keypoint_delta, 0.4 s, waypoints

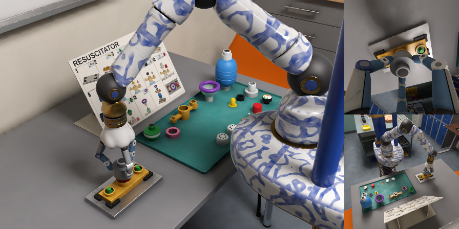R -167 739 868, 0 100 1, 100 0 1, 48, tips 0 -29 145, 29 17 146, -28 17 146. Base. Camera 833, -2 55 83, 100 3 0

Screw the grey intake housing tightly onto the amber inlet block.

R500503500515501500486501500t500532483i459476473m542476472 B500500500
